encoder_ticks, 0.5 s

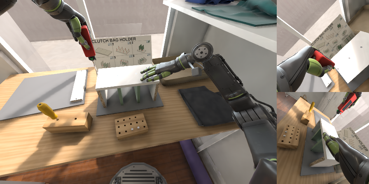R joints 60 37 -40 100 90 -82 -26, 480 -99 172, 3 14 -99, 22 96 14, 13, tips 55 104 74, 25 132 108, 6 131 120, -18 144 99, -40 123 85. L joints 117 47 -84 93 86 -87 44, 530 217 350, -1 -3 -100, -100 5 1, 31, tips 32 -25 123, 19 -74 126, 3 -68 125, -12 -60 120, -28 -64 109. Torso joints 356. Base. Head 0 47. Camera 103 1 524, 68 0 -74, 0 -100 0
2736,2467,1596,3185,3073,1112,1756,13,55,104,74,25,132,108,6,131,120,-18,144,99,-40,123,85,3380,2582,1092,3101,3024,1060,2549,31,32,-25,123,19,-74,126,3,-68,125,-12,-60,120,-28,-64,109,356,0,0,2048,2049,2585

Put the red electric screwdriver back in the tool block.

2790,2376,1567,3175,3038,1121,1832,29,55,104,74,27,144,97,4,152,103,-18,145,97,-40,123,85,3393,2610,1141,3079,3123,1047,2410,15,31,-57,111,20,-51,120,4,-58,121,-12,-59,120,-27,-64,109,357,0,0,2048,2047,2584
